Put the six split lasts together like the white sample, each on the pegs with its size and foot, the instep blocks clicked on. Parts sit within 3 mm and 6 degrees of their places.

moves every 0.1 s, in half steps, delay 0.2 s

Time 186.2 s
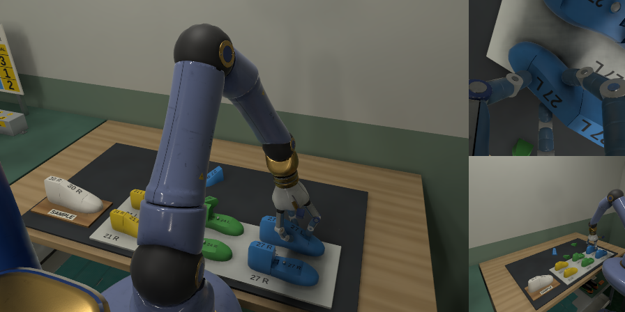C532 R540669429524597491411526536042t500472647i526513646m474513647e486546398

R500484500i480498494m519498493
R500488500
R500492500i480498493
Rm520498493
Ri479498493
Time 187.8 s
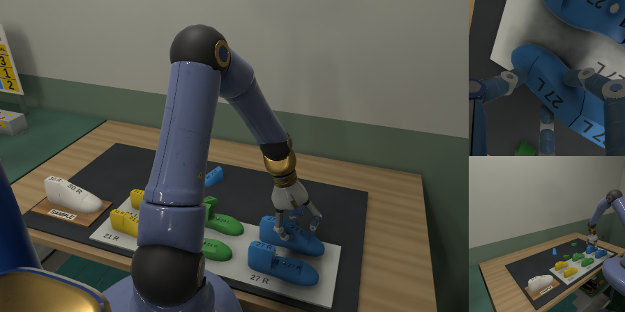C532 R540669429527596488412530538048t500465647i526515645m473516645e484547400

R497492501i491504498m509503498
R497476501i492504499m508503499
R499454504i494503499m507503499
R500436506502502501500t500501500i496500500m504500500
R506444525505506504500i504497502m494498502
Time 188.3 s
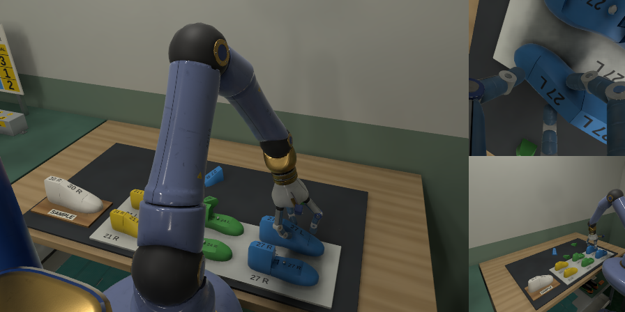C532 R540666429527596488412530538049t500464647i523520644m477520644e484546398

R513466555510510508500i508497503m491497503
R519486587514516513500t500501500i508498502m492498502e525524532
R524496614519520517500
R526500627523522519500i503500500
R528502632528524518500
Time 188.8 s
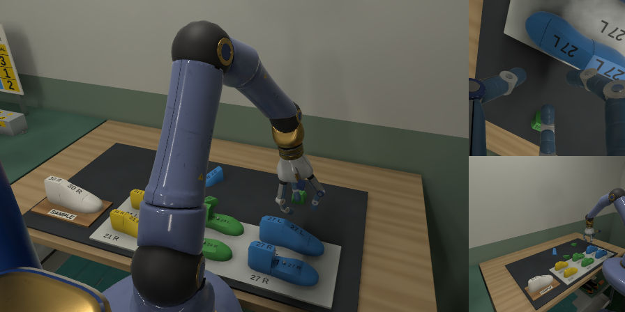C532 R542656443520598494415520548052t500465647i528518647m471517646e486545396

R527506630528522516500
R523512622527522514500
R521522600524518510500
R515532568519512507500
R509526537511506504500
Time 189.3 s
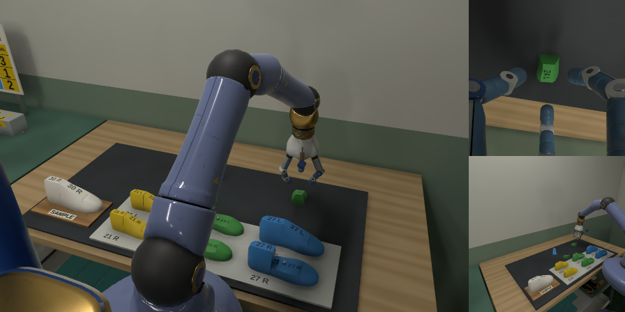C532 R548658476506599512425497566053t500465647i530518647m470517646e498559409

hold
hold
R500500500503500499500
hold
hold
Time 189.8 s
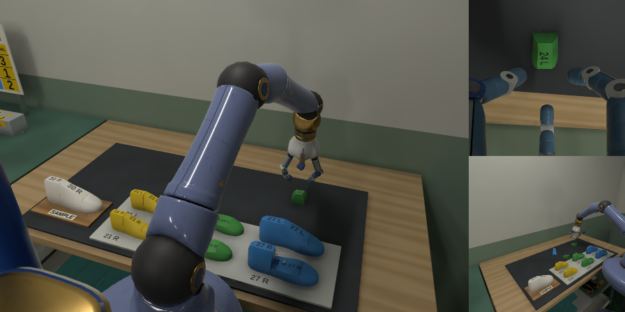C532 R550662483505598518428491569053t500465647i530518647m470517646e502566413

R500508500
R500522500
R500546500500502500500
R503570499t500501500
R503572499t500505500i496497500m504497500e507536522
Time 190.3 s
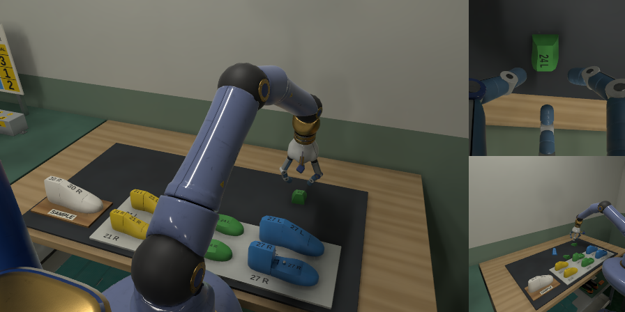C532 R550666483505598519428490569053t500465647i530518647m470517646e502567413

R502554501
R500528500500500500500t500505500
R500510500t500505500i496498500m504498500
Rt500499500i496498500m504498500
Rt500501500i499500500m501500500
